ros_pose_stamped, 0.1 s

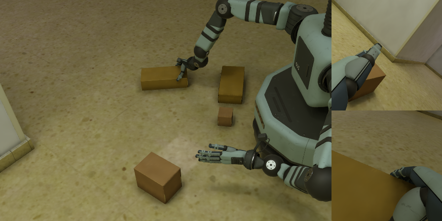R 528 -519 52, 58 -4 -81, -7 -100 0, 81, tips 15 -22 96, 18 99 99, 3 98 101, -10 104 93. L 431 127 216, 35 -93 -8, -94 -35 3, 25, tips 47 -87 62, 22 -120 81, 4 -129 85, -15 -122 82. Camera 587 1029 1176, 1 -75 -66, -99 6 -8
right_pose: {position: {x: 0.5283, y: -0.5195, z: 0.0524}, orientation: {x: 0.952, y: -0.032, z: 0.306, w: 0.011}}
right_gripper: {position: 0.0806}
right_thumb: {thumb_x: 0.0146, thumb_y: -0.0224, thumb_z: 0.0960}
right_index: {index_x: 0.0177, index_y: 0.0988, index_z: 0.0990}
right_middle: {middle_x: 0.0030, middle_y: 0.0980, middle_z: 0.1008}
right_ring: {ring_x: -0.0104, ring_y: 0.1039, ring_z: 0.0935}
left_pose: {position: {x: 0.4307, y: 0.1268, z: 0.2157}, orientation: {x: 0.610, y: -0.412, z: 0.550, w: 0.395}}
left_gripper: {position: 0.0249}
left_thumb: {thumb_x: 0.0466, thumb_y: -0.0872, thumb_z: 0.0622}
left_index: {index_x: 0.0221, index_y: -0.1202, index_z: 0.0814}
left_middle: {middle_x: 0.0038, middle_y: -0.1293, middle_z: 0.0851}
left_ring: {ring_x: -0.0151, ring_y: -0.1217, ring_z: 0.0822}

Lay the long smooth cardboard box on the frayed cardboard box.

right_pose: {position: {x: 0.5221, y: -0.5180, z: 0.0515}, orientation: {x: 0.952, y: -0.002, z: 0.305, w: 0.001}}
right_thumb: {thumb_x: 0.0126, thumb_y: -0.0211, thumb_z: 0.0971}
right_index: {index_x: 0.0176, index_y: 0.0918, index_z: 0.1015}
right_middle: {middle_x: 0.0033, middle_y: 0.0945, middle_z: 0.1018}
right_ring: {ring_x: -0.0105, ring_y: 0.1011, ring_z: 0.0952}
left_pose: {position: {x: 0.4307, y: 0.1267, z: 0.2157}, orientation: {x: 0.610, y: -0.412, z: 0.550, w: 0.395}}
left_gripper: {position: 0.0250}
left_index: {index_x: 0.0220, index_y: -0.1203, index_z: 0.0812}
left_middle: {middle_x: 0.0030, middle_y: -0.1285, middle_z: 0.0853}
left_ring: {ring_x: -0.0152, ring_y: -0.1217, ring_z: 0.0822}
